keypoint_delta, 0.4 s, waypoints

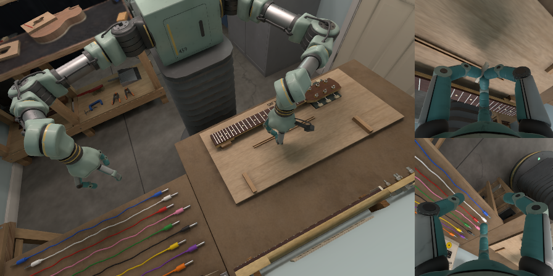R -446 575 243, 0 100 0, 70 0 71, 80, tips 0 -48 147, 42 24 147, -42 24 147. L 158 669 398, -2 100 -2, -10 -2 -99, 4, tips 0 9 132, 12 -7 132, -7 -3 132. Base. Camera 739, -14 84 52, 99 16 0

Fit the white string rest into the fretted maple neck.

R500500500503500503497500497t500500500i500500500m500500500 L610497643485499501484500492t500497499i496502497m503501497 B500500500
